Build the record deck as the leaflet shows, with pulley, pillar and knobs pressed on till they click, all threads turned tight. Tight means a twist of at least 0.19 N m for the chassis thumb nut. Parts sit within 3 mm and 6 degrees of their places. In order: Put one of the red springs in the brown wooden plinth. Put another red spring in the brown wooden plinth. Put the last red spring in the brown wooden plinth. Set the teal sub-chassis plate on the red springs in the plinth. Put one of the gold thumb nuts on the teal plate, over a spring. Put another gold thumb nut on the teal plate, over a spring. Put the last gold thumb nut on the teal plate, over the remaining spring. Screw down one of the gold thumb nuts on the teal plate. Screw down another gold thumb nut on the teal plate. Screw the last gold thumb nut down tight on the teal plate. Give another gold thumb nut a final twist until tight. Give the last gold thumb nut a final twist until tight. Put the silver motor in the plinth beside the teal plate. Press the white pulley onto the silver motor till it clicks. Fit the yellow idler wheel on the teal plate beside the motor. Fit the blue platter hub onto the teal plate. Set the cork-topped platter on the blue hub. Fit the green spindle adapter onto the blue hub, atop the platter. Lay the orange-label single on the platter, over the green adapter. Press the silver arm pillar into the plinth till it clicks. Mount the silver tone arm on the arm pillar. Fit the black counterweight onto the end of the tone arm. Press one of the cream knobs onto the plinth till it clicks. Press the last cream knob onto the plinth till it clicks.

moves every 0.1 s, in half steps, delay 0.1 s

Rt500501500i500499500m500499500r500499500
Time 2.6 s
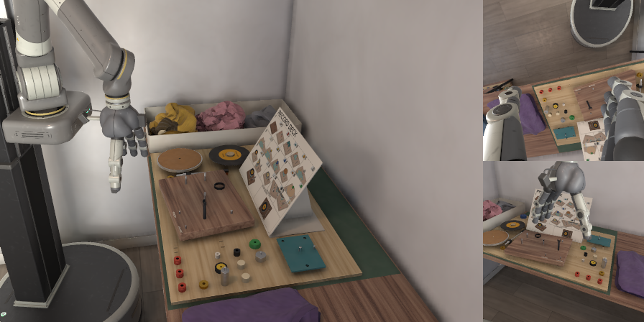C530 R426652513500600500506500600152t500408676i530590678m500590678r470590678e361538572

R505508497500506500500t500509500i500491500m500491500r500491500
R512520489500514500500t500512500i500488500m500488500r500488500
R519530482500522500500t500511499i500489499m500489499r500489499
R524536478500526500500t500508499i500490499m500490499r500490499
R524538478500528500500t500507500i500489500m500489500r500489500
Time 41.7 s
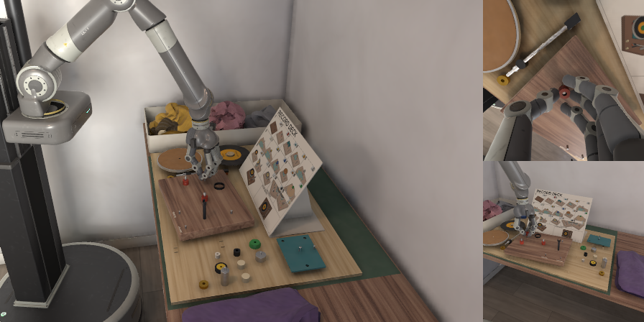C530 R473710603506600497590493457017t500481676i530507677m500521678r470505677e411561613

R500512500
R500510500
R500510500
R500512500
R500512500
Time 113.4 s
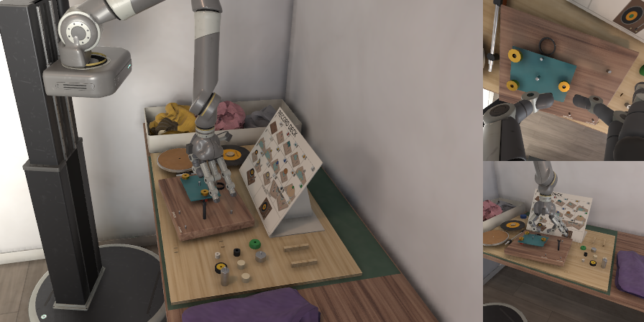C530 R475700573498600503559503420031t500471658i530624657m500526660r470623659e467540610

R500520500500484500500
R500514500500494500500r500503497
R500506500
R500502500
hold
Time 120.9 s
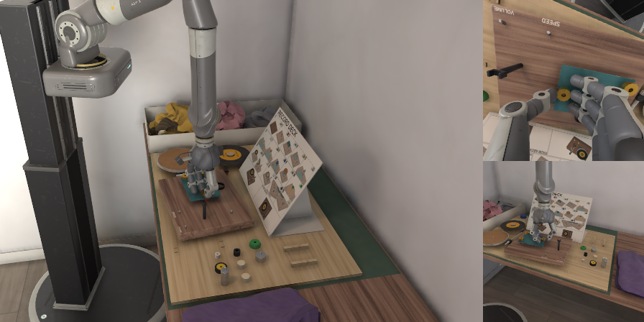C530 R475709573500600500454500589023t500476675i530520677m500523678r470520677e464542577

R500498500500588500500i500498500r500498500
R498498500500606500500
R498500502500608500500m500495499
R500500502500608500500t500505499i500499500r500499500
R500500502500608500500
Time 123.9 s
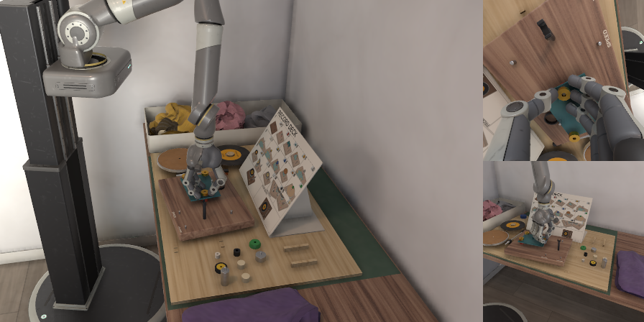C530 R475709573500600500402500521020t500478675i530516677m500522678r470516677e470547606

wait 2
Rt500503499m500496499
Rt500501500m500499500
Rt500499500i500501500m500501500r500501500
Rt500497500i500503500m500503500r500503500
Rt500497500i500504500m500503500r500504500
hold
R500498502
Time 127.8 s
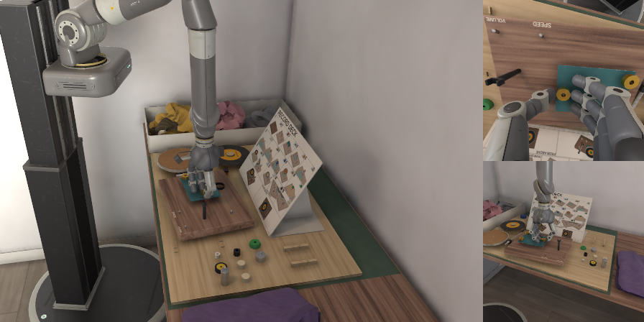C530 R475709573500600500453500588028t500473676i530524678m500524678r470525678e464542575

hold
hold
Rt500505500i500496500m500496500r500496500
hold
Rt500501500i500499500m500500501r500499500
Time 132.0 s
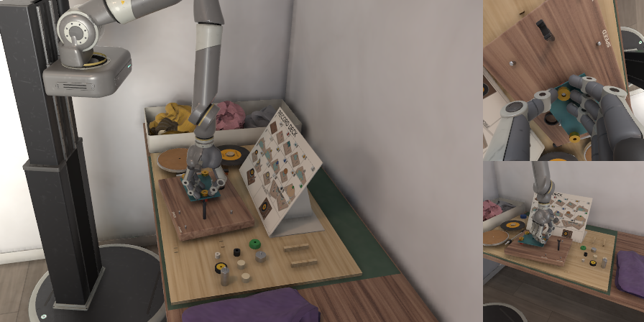C530 R475709573500600500402500521021t500477675i530518677m500522678r470518677e470546602

Rt500498500i500502500m500502500r500502500
Rt500498500i500503500m500503500r500503500
R500498500m500502500
R500498500500498500500
R500500500500470500500
R502500500500430500500
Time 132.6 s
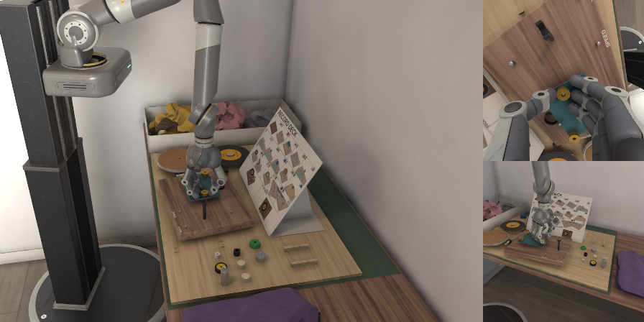C530 R475709573500600500402500518026t500475676i530520677m500525678r470521677e470546602

R502500500500408500500
R500500500500402500500i500501500r500501500
R500500498500402500500i500503501r500502501
R500498498500402500500
R500500500500402500500
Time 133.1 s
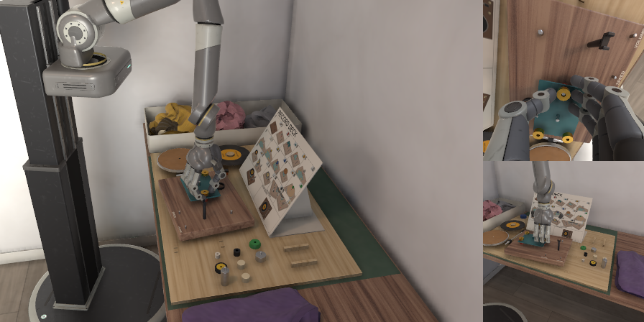C530 R475709572500600500423500436026t500475676i530522677m500525678r470522677e470545599

R500500500500402500500t500499500r500501500
R500500500500402500500r500501500
R500500500500402500500e494494471
R500500500500402500500
R500500500500402500500i500501500r500501500
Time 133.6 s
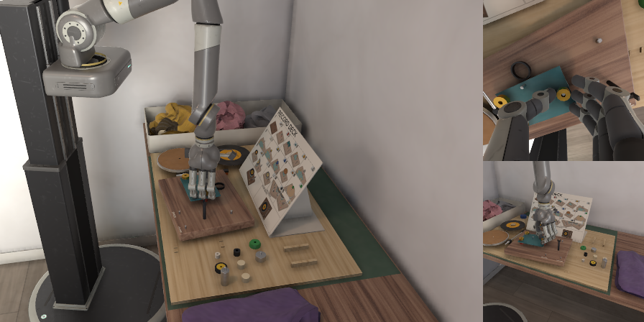C530 R475709572500600500497500400027t500474676i530523678m500525678r470523678e469544594

R500500500500400500500
R498500500500398500500
R500500500500394500500
R500500498500390500500
R500500500500388502500
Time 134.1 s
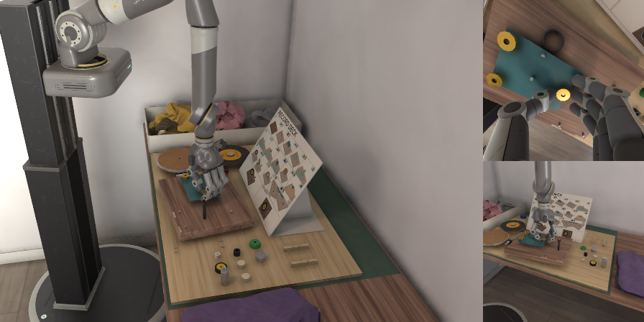C530 R475709572500600499581499442027t500474676i530524678m500525678r470524678e466542581

R500500502500388502500
R500500502500388500500
R500500498500388500500
R500498498500388500500
R500500502500398500500
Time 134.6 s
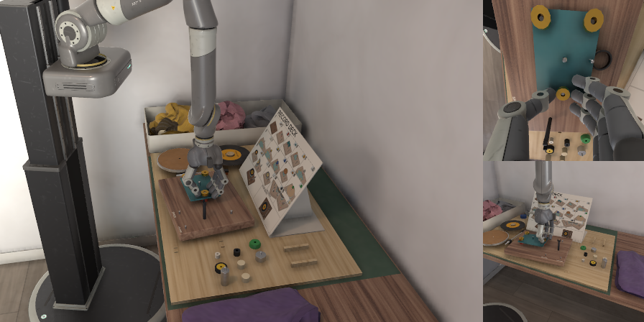C530 R475709572500600500585500553028t500473676i530524678m500525678r470524678e465542577

R498500502500436500500i500501500
hold
hold
hold
Rt500504500i500496500m500496500r500497500
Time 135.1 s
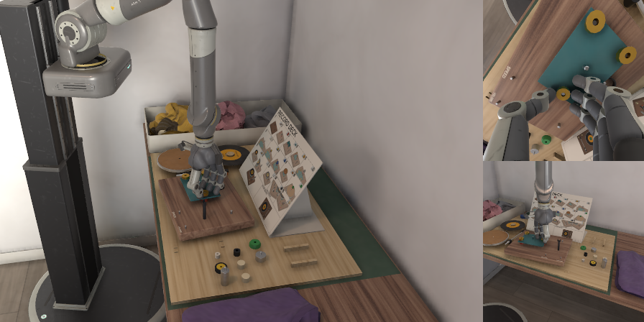C530 R475709573500600500557500582028t500473676i530525678m500525678r470524678e464542577

Rm500495500r500496500
Rt500504500i500496500
Rt500502499i500501500m500500499r500501500
Rt500504498i500500499m500499498r500500499
Rt500506497i500499499m500497498r500499499
R500502500500506500500m500497499
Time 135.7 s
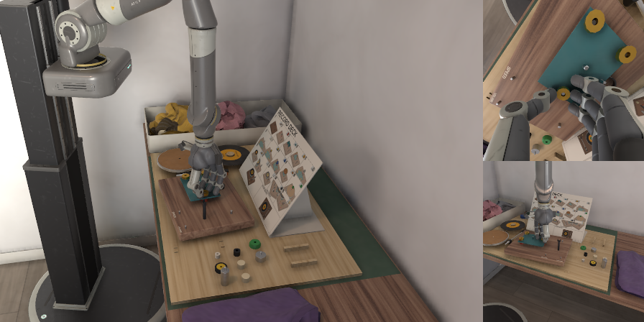C530 R475709573500600500558500581023t500476675i530522677m500523677r470521677e464542577

R502500500500546500500t500506498i500498500m500496499r500498500
R502500502500590500500
R500500502500608500500
R500500502502612500500
R500500502502612500500
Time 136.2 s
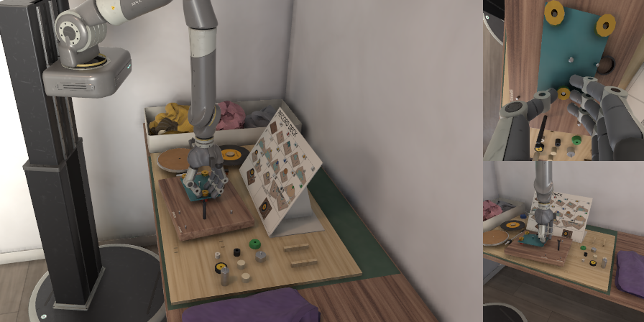C530 R475709572500600499592500538021t500477675i530520677m500522677r470519677e465542577

R500500502500612500500
R501500504500612500500e508500529
R502500502500612500500e513502542
R502500502500620500500t500505499m500496500
R502500502500612500500
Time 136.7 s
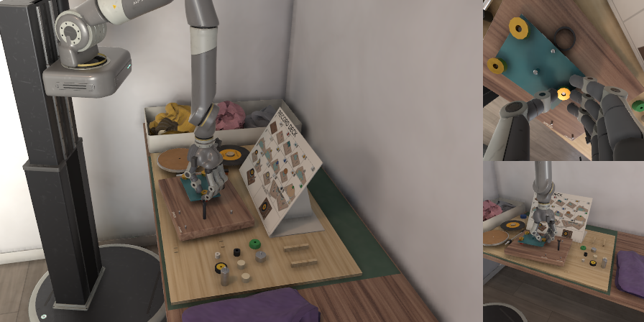C530 R475709572500600500579500439021t500477675i530519677m500522677r470519677e466542583

R502500500500604500500m500496499r500499500
R502500498500600500500t500505499i500499500m500495499
R502500498500598500500
R502500498498596500500t500506499r500499500
R502500500498596500500t500506498i500499500
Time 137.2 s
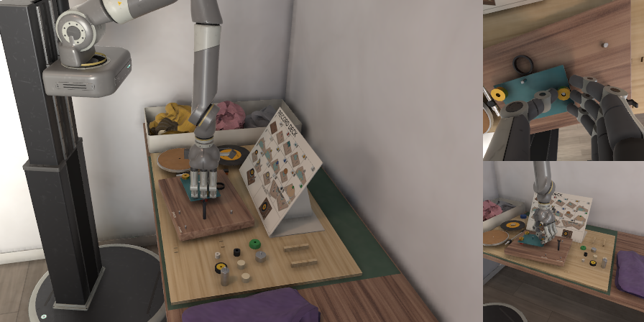C530 R475709573500600501481501402021t500478675i530519677m500522678r470518677e469544596

R502502498498598500500t500506498m500494498r500499500
R500502498500598500500t500506498i500499500m500493498e502504510
R500500498500596500500
R500500498500598500500
R500502498498598500500
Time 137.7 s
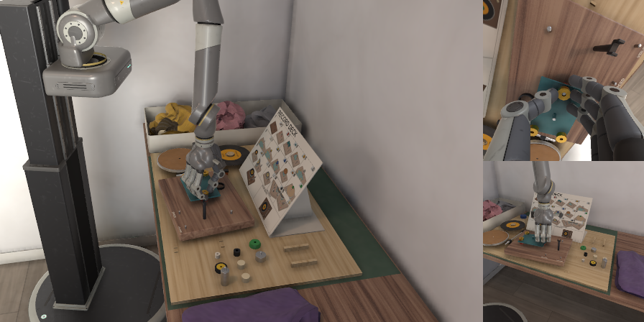C530 R475709573500600500415500448020t500478675i530518677m500522678r470517677e470545600

R498500498498596500500
R498500498500578500500
R498502498500540500500
hold
hold
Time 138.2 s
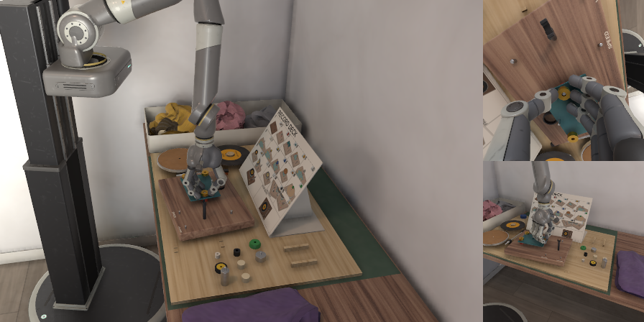C530 R475709573500600500402500518020t500478675i530518677m500522678r470517677e470546603

Rt500505499m500494499
R498500498t500502500m500498500
Rt500499500i500501500m500501500r500501500
Rt500498500i500502500m500502500r500502500
Rt500497499i500504500m500503499r500504500
Ri500503500m500503500r500503500
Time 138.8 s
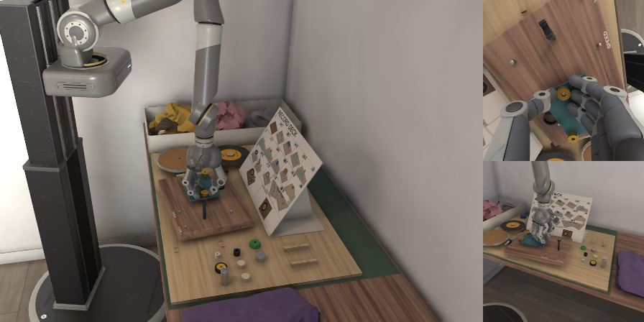C530 R475709572500600500402500518025t500476676i530519677m500524678r470519677e470546603

Rm500502500
hold
R502500500500496500500
R502500500500462500500
R500498500500424500500
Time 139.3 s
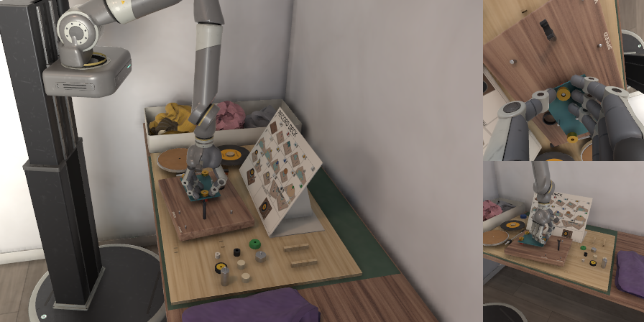C530 R475709572500600500400500506027t500474675i530521677m500525678r470521677e470546603

R500498500500406500500
R500500500500402500500t500500501i500502501r500502501e497494478
R500500500500400500500m500499500r500503501
R500500500500402500500t500499501
R500500500500402500500i500502500e497498478
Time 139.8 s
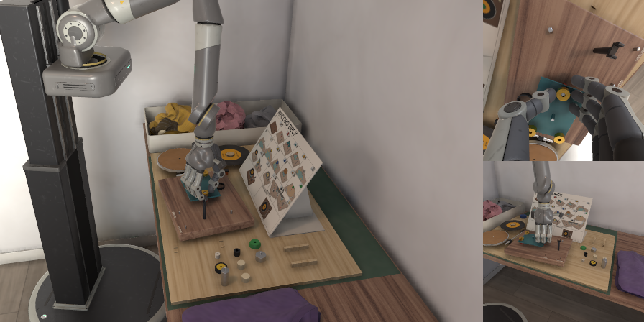C530 R475709572500600499428500431027t500474676i530523678m500525678r470523678e470545599

R500500500500402500500
R500500500500402502500r500501500e494494475
R500500500500402502500e494494471
R500500500502402500500e495496466
R500500500502400500500
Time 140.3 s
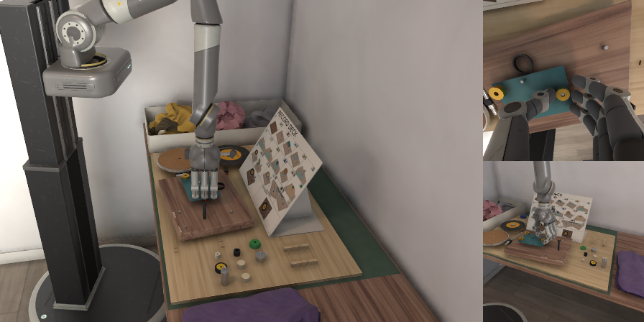C530 R475709572500600500523500403027t500474676i530524678m500524678r470524678e468543591

R500500500500396500500
R500500500500392500500
R498500500500390500500
R500500500500390500500
R500500500500388500500
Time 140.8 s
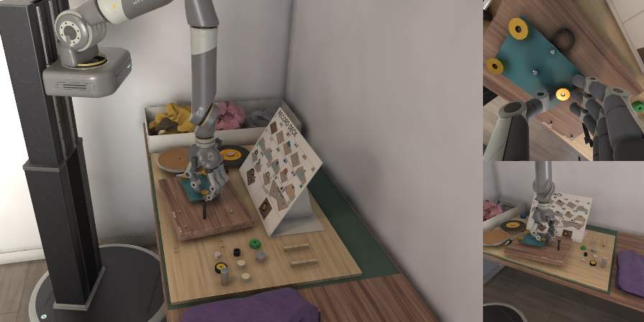C530 R475709572500600500595500470027t500474676i530524678m500524678r470524678e465542579

R500500500500388500500
R498500500500388500500
R500500500500388500500
R500500500500388502500
R500500500500406502500
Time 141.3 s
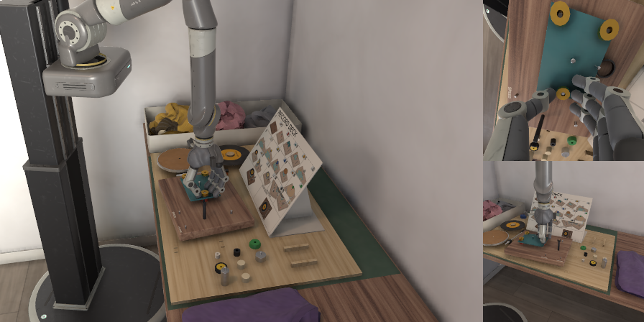C530 R475709573500600500579500562027t500474676i530524678m500524678r470524678e464542576

R500500500500450500500
hold
hold
hold
Rt500502500m500499500r500499500
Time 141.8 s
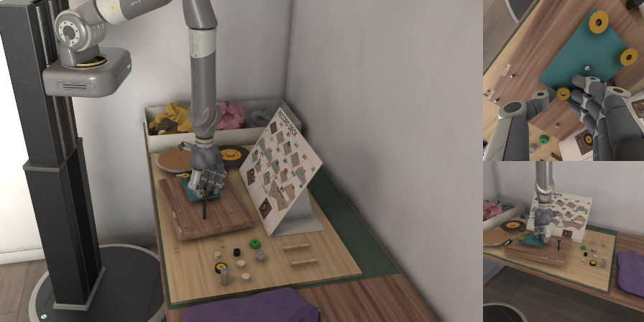C530 R475709573500600500554500584027t500474676i530524678m500524678r470524678e465542576

R498500500500500500500t500503499i500499500m500498499
Rt500506498i500497499m500496499r500497499
Rt500507498i500496499m500496499r500496499
Rt500507498
Rm500496499
R502500502500518500500
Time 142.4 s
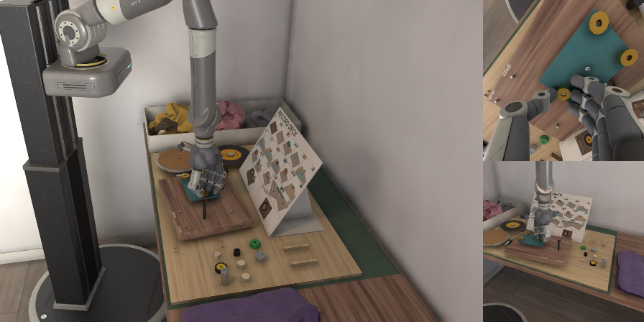C530 R475709572500600500554500584023t500477675i530521677m500523678r470520677e464542576

R502500502500562500500i500499500m500495499r500499500
R500500502500598500500t500506498
R500500502500612500500i500499500r500499500
R500500502500614500500i500499500r500499500
R500500502500614500500
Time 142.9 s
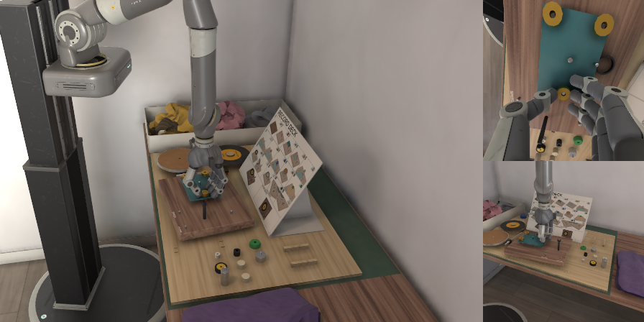C530 R475709572500600500597500526021t500477675i530520677m500521678r470519677e465542578

R500500502500614500500e503500514
R502500500500612500500t500506499e505498523
R502500500500612500500e510502537
R502500500500610498500m500495499e513504550
R502500500500606498500i500499500r500499500
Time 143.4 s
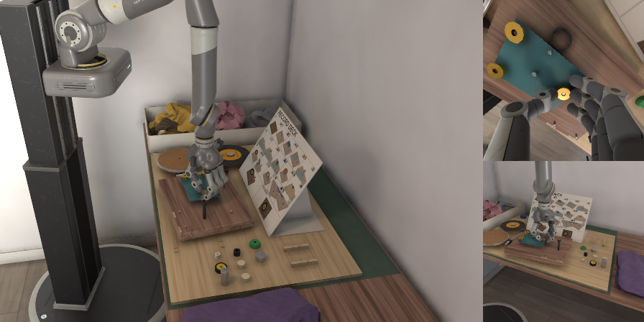C530 R475709573500600500569500427020t500478675i530519677m500522678r470519677e467542586

R504500499500602500500t500506498e510506545
R503500497500600500500m500494498
R502500498498598500500i500499500r500499500
R502500498498598500500
R502500498500598500500t500506498
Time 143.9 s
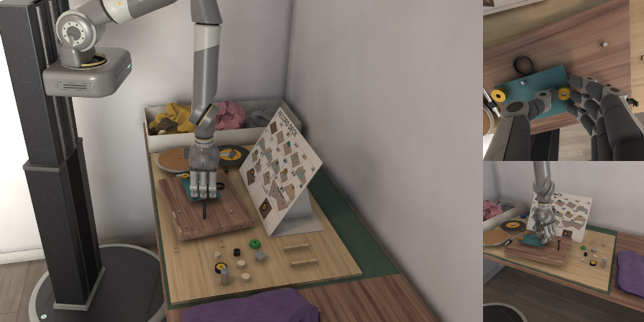C530 R475709573500600500489500401020t500478675i530518677m500522678r470518677e469544594

R502500498500598500500
R502500498500598500500
R500500498498598500500e503504514
R500500498498598500500
R500500498500598500500m500493498
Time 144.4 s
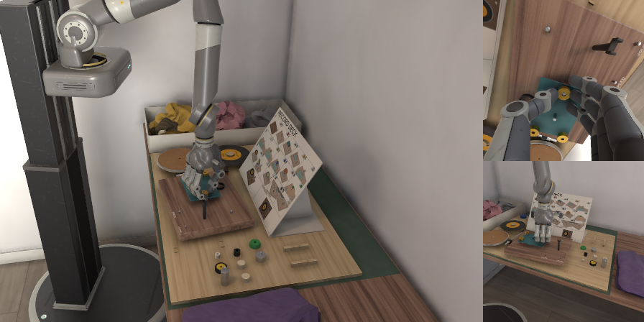C530 R475709573500600500414500450020t500478675i530518677m500522678r470517677e470545600

R498500498500596500500
R498500498500568500500
R498500498500528500500
hold
hold
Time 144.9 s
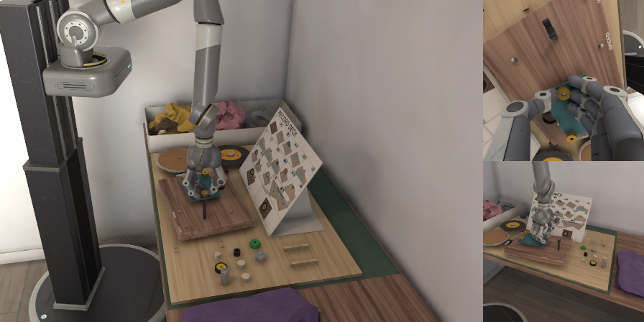C530 R475709573500600500401500516020t500478675i530518677m500522678r470517677e470546602

Rt500504499m500496499
Rt500501500m500499500
Rt500499500i500501500m500501500r500501500
Rt500497500i500503500m500502500r500503500
Rm500503500
R500500500i500503500r500503500
Rm500501500
hold
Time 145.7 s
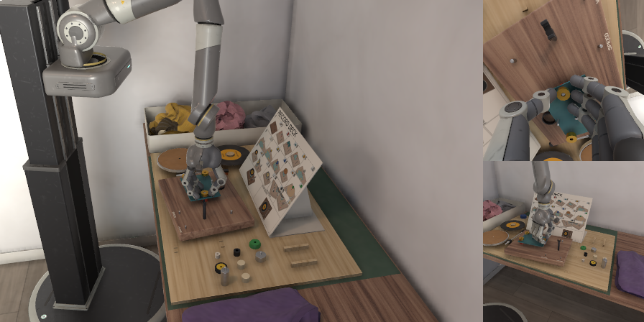C530 R475709572500600500401500516026t500475676i530521677m500525678r470520677e470546602

R500500500500486500500r500502501
R500500500500450500500t500499500i500502501r500502501
R500500500500416500500r500503501
R500500500500404500500t500499500i500502501r500502500
R500500502500402500500
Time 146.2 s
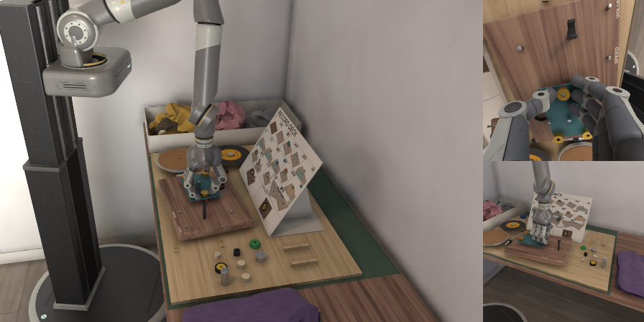C530 R475709572500600500402500481027t500474676i530523677m500525678r470523678e470546601

R500500500500400500500e496494480
R500498498500400500500
R500500500500402500500
R500500500500402500500t500499500i500501500
R500500500500402500500
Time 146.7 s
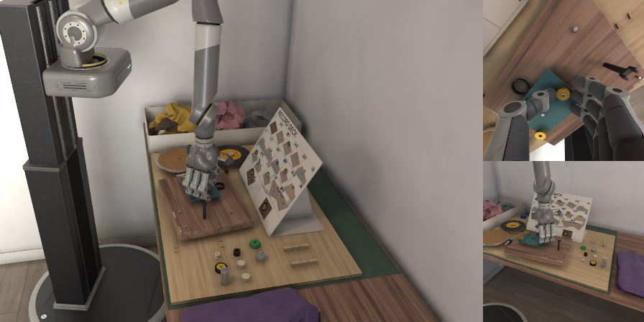C530 R475709572500600500458500409027t500474676i530523678m500525678r470524678e469544597

R500500500500402500500
R500500500500400500500
R500500500500398500500
R500500500500396500500
R500500500502392500500
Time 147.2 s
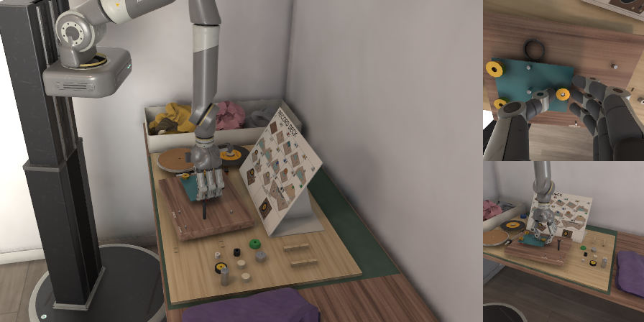C530 R475709573500600499558499419028t500473676i530524678m500525678r470524678e466542583

R500500498502388500500r500501500
R500500500500388500500
R500500502498388500500
R498500502500388500500
R498500500500388502500
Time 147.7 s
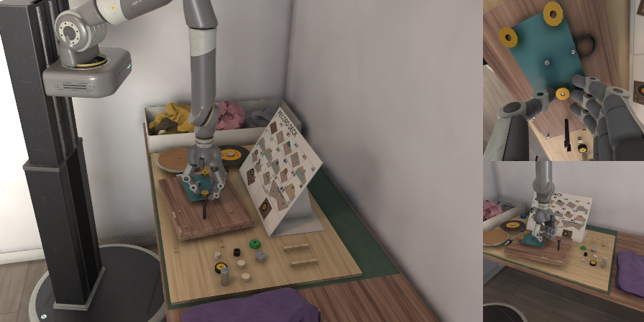C530 R475709573500600500599500512028t500473676i530524678m500525678r470525678e464542577

R500500498500388500500
R500500500500388500500
R500500500500418500500
R500498500500464500500
hold
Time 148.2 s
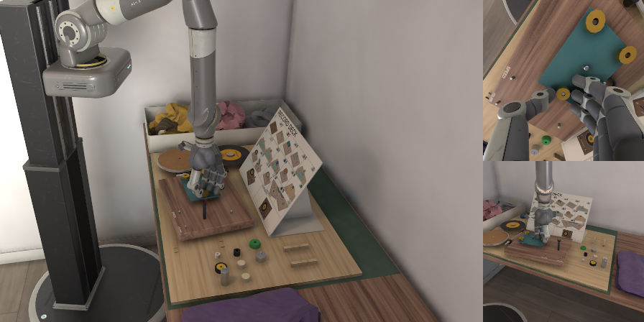C530 R475709573500600500551500586028t500473676i530524678m500525678r470525678e464542576

hold
Rm500498499
Rt500504500i500496500m500495499r500496500
R500502500m500495500
Rt500504500i500496500r500496500
Rt500501500i500501500m500500499r500501500
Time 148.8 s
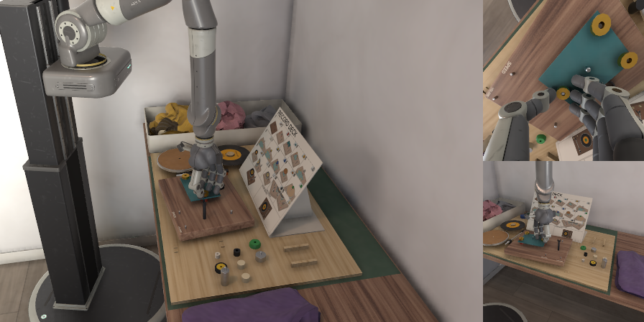C530 R475709573500600500551500586024t500475676i530522678m500522678r470522678e464542576

Rt500504499i500500499m500498499r500501500
Rt500506497i500499499m500497498r500499499
R500500500500530500500
R500500500500576500500t500507498i500497500m500495499r500497500
R500500502500604500500r500498500
R500500502500612500500t500505499
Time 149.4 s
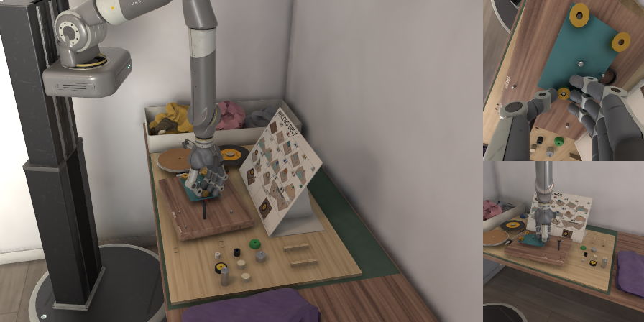C530 R475709572500600500585500553020t500478675i530519677m500521678r470520677e464542577

R502500502500612500500t500505499m500495499r500499500
R502502502500612500500i500499500r500499500
R502502500500612500500e505502515
R502500500500612500500e507502523
R502500500500610500500e510504537
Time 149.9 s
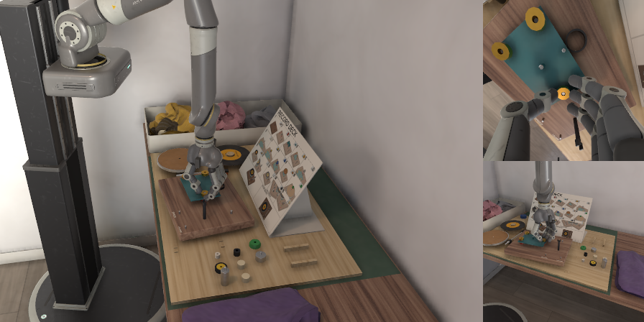C530 R475709572500600500591500459020t500478675i530517677m500521678r470519677e465542580

R502502500500608498500t500506499i500499500m500495499r500499500e513506548
R502502500500604498500
R502500500500600500500e511510541
R502502498500598500500i500499500m500493498r500499500
R502502498498598500500
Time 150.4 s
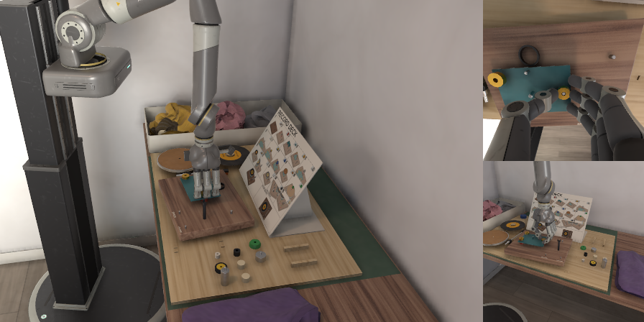C530 R475709573500600500506500400019t500479675i530517677m500521678r470518677e469543593

R502502498500598500500t500504499m500494499
R502502498500598500500t500503499i500501500m500495499e504506528
R502502498500598500500t500502499r500501500
R500502498498598500500t500501500i500502501m500496499
R500502498498596500500r500502501
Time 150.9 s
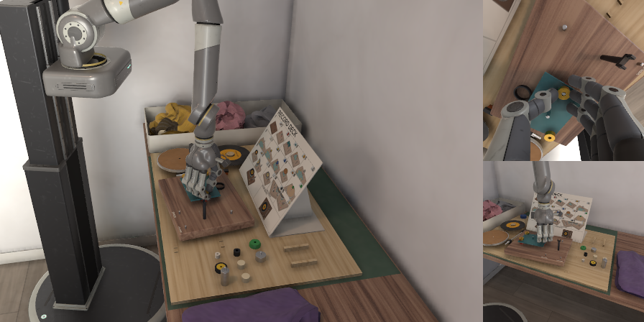C530 R475709573500600500423500437020t500478675i530517677m500521679r470518677e469545599

R500502500500596500500t500502499i500501500m500495498r500501500
R500502500500598500500t500503499
R500502500500592502500t500502500m500496499
R500500500500556500500t500503499m500494498
R500500500500518500500t500506498i500498500m500493498r500498500
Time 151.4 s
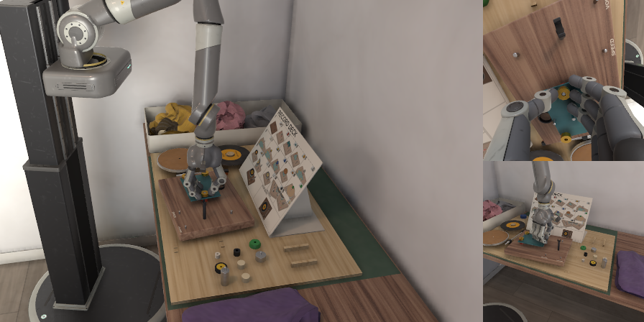C530 R475709573500600500400500509020t500478676i530518677m500522678r470519677e470546602

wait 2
Rt500504499m500494499
Rt500501500i500501500m500498500r500501500
Rt500499500i500502500m500501500r500502500
Rt500498500i500503500m500502500r500503500
Rt500496500i500504500m500503500r500504500
Ri500504500m500503500r500504500
